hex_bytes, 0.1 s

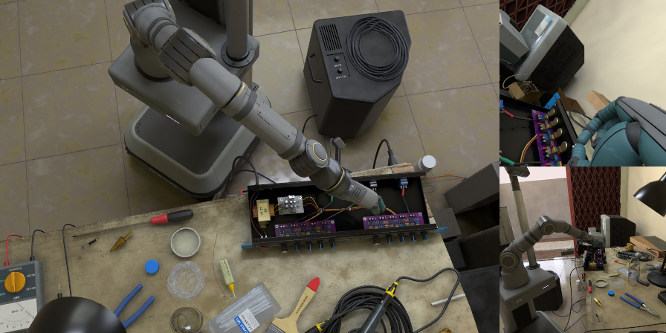R 274 1031 232, 38 92 -10, 74 -37 -57, 0, tips 15 32 90, 16 46 92, 6 36 60. Camera 1806, 0 95 30, 100 0 0

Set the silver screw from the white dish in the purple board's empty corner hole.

7FC80280681B7DA72AFF2800800800800800800800800800
